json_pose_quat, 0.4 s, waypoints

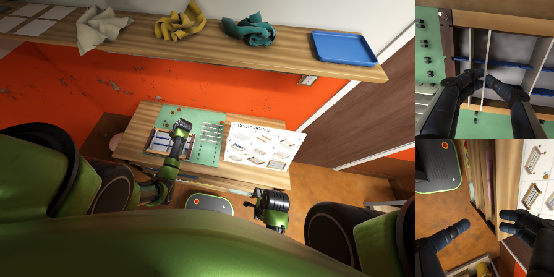R 186 -223 971, 38 0 -93, 93 -1 38, 45, tips 0 -32 130, 12 31 130, -12 30 130. L 472 271 882, -1 -6 -100, -1 100 -6, 0, tips 0 8 145, 12 -8 146, -12 -8 146. Base. Camera 94 11 1754, 45 8 -89, 18 -98 0
{"right": {"position": [0.186, -0.223, 0.971], "rotation": [0.137, 0.696, 0.691, 0.136], "gripper": 0.045, "thumb": [0.000, -0.032, 0.130], "index": [0.012, 0.031, 0.130], "middle": [-0.012, 0.030, 0.130]}, "left": {"position": [0.472, 0.271, 0.882], "rotation": [0.003, 0.005, -1.000, 0.031], "gripper": 0.000, "thumb": [0.000, 0.008, 0.145], "index": [0.012, -0.008, 0.146], "middle": [-0.012, -0.008, 0.146]}, "base": [0.000, 0.000, 0.000]}

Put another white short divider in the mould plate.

{"right": {"thumb": [0.000, -0.032, 0.129], "index": [0.012, 0.030, 0.130]}, "left": {"position": [0.472, 0.271, 0.874], "thumb": [0.000, -0.003, 0.141], "index": [0.012, 0.001, 0.143], "middle": [-0.012, 0.000, 0.143]}}
